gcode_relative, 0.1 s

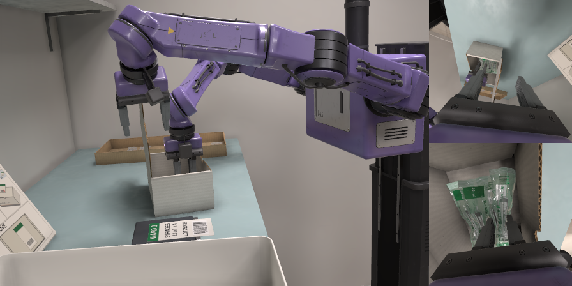R 543 -25 42, 0 -8 -100, -100 2 0, 28. L 647 191 241, -4 -50 -86, 100 -2 -3, 70. Base. Camera 706 1081 391, -21 -95 -22, -97 23 -7

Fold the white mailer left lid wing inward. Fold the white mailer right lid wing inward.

T1 G91 G1 X-0.4 Y2.1 Z20.9 A0.5 B-0.1 C0.0 S28.0
